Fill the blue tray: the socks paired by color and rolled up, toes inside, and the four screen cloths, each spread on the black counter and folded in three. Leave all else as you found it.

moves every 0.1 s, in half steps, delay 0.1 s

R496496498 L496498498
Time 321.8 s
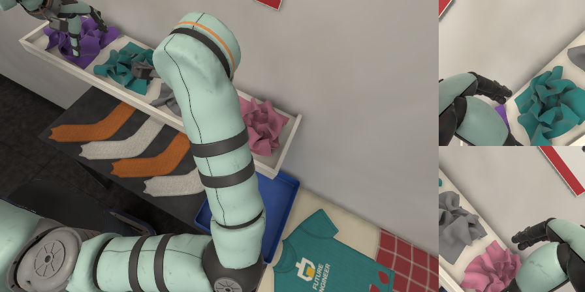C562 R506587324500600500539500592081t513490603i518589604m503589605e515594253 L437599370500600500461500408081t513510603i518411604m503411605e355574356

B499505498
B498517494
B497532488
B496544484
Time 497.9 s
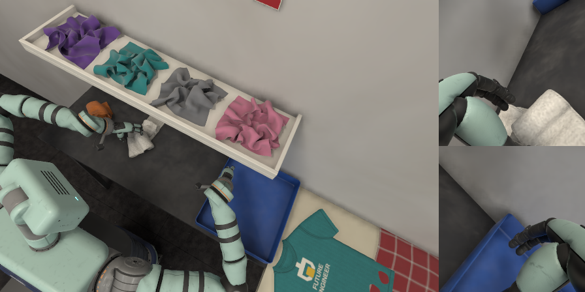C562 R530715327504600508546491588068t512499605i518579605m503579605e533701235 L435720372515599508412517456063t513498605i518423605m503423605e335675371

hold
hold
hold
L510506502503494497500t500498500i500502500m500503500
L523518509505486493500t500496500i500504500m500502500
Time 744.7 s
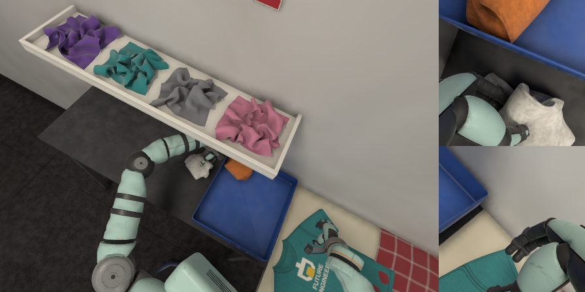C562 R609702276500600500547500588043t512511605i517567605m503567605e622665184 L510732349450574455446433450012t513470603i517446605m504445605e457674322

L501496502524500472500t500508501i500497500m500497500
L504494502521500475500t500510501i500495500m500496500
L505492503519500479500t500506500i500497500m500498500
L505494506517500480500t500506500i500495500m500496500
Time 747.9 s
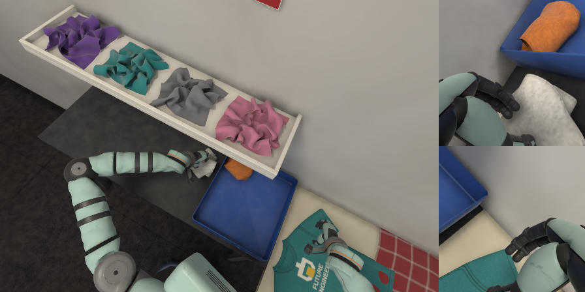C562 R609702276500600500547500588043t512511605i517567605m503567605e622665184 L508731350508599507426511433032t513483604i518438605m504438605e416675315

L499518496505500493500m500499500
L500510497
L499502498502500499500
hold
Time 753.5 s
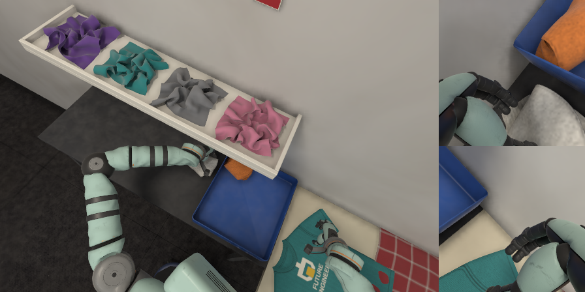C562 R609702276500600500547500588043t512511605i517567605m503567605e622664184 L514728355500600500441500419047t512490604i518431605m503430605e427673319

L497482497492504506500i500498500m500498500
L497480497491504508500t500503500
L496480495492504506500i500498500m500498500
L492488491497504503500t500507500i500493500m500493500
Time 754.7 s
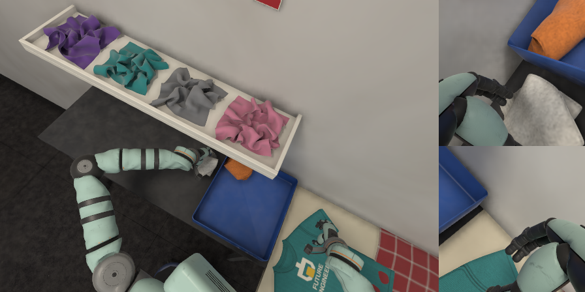C562 R609702276500600500547500588043t512511605i517567605m503567605e622664184 L509728350501600501436502423081t513509604i518414605m503412605e421672316

L497530497512500490500
L496530495512500490500
L496526495511500491500
L497514497505500493500
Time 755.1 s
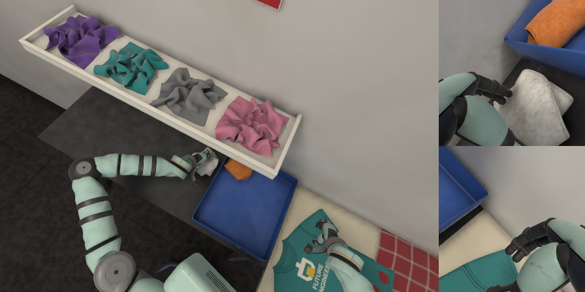C562 R609702276500600500547500588043t512511605i517567605m503567605e622664184 L508735350509599512437515424081t513510603i518411604m503411605e417678316

hold
L500498497
hold
Lt500497501i500503501m500502500
L499498498502500499500t500496502i500504502m500501500
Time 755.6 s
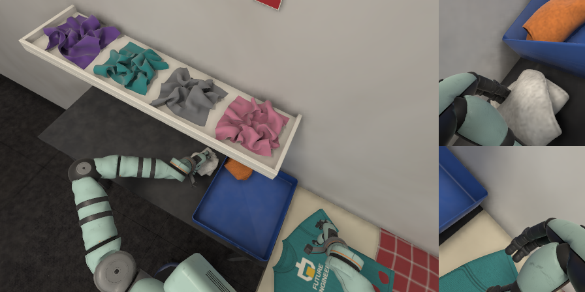C562 R609702276500600500547500588043t512511605i517567605m503567605e622664184 L508736350511599512437516424081t513510603i518411604m503411605e417678316

Lt500492502i500507502m500502500
L499498498502500499500t500496501i500506501m500504500
Lt500497500i500506500m500507500
L499498498502500499500t500498500i500505499m500510500
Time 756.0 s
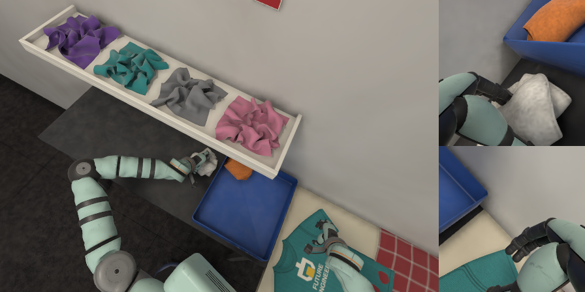C562 R609702276500600500547500588043t512511605i517567605m503567605e622664184 L509736350512598513437517424075t513504605i518419607m503415605e416679316

Lt500495500i500505499m500506500
L499498498503500500500t500491500i500506499m500505500
L499498498503500497500m500505500
L497498497503500497500t500495499i500504500
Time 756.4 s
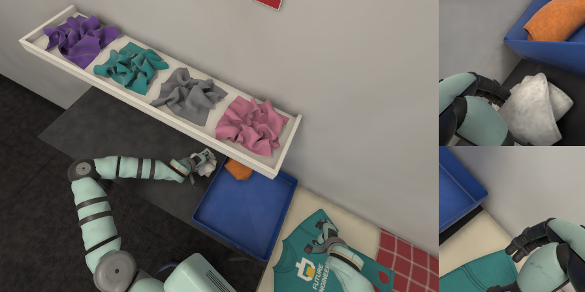C562 R609702276500600500547500588043t512511605i517567605m503567605e622664184 L509736350512598515437519425062t513497606i518424605m503422605e416679316

L497496497503500497500t500492499i500505500m500507500
L497496497505500496500t500497500i500505500m500507500
L499498498505500496500t500495500i500507500m500507500
L499498498505500496500t500496500m500507500
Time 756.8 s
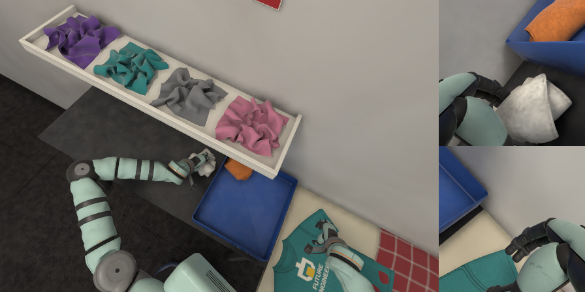C562 R609702276500600500547500588043t512511605i517567605m503567605e622664184 L508736350515597518438523425050t513492605i518429605m503429605e415680315

L499498498505500496500t500493500i500507500m500507500
L499496498505500496500t500489500i500507500
L497496497505500496500t500489500i500507500m500507500
L497498497505500496500t500490500i500508500
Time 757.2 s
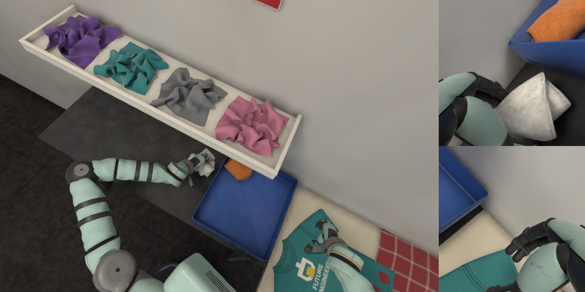C562 R609702276500600500547500588043t512511605i517567605m503567605e622664184 L508736350518596521438528426034t513483605i518437606m503436606e414681315

Lt500496500m500506500
L499498498502500499500t500496500i500506500m500506500
Lt500498499i500502499m500501499
Lt500493498i500505499m500502499
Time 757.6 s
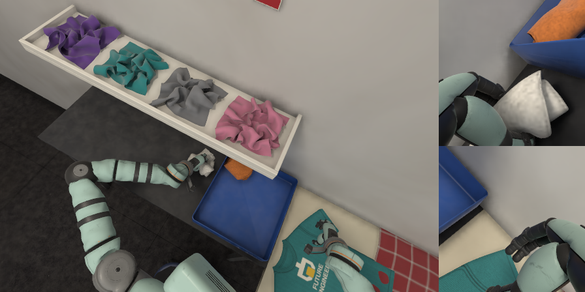C562 R609702276500600500547500588043t512511605i517567605m503567605e622664184 L508736350519596523439530427026t513480605i518441606m503441606e414681315

Lt501489497i500508498m500503498
Lt501487497i499509498m500505499
L499496498t501490498
L499488498
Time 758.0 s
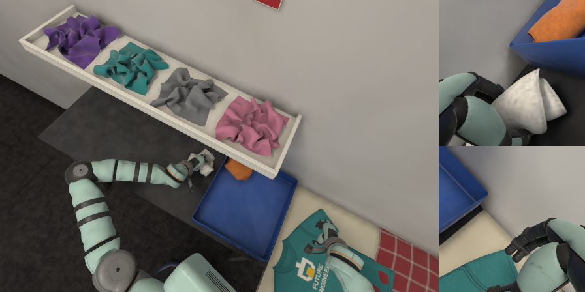C562 R609702276500600500547500588043t512511605i517567605m503567605e622664184 L508736350519596523439530427017t513474603i518444605m503443605e414681315

L497478497497500503500e506482500
L497472497495500504500t501493498
L499472498497500503500i500506499
L499472498497500503500
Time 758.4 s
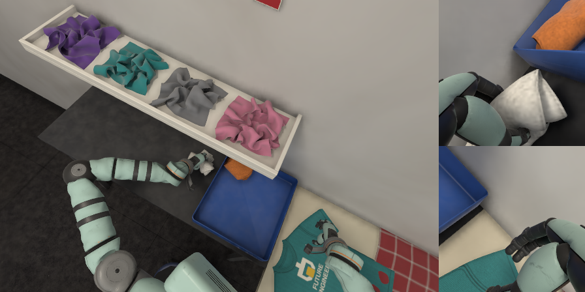C562 R609702276500600500547500588043t512511605i517567605m503567605e622665184 L508731350517596520438527426016t512472603i517445605m503444605e414677314

L497472497495500504500t501494499
L497466497495500504500t501495499
L497458497495502504500t501496499i500505499
L496454495495504504500t501496499i500504499
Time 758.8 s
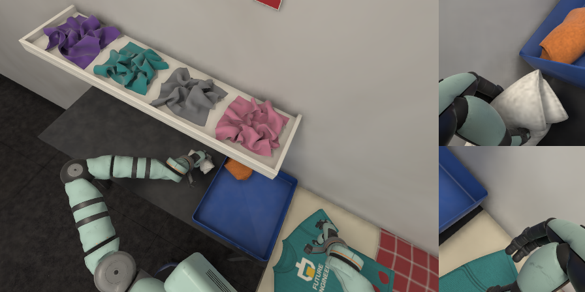C562 R609702276500600500547500588043t512511605i517567605m503567605e622665184 L508726350515597517437523425016t512473604i517445605m503444605e414675314

L496456495495504504500t501498500i500503500
L495456497495502504500t501498500i500502500m500501500
L495458497495502504500t500499500
L497472497
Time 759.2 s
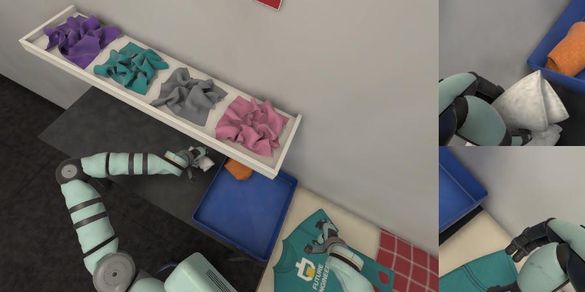C562 R609702276500600500547500588043t512511605i517567605m503567605e622665184 L507716349512598513435518426018t513475604i518445606m503444605e413670312

Li500502499
Lt500498500
hold
Lt500499500
Li500501500
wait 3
L500482487502504499500
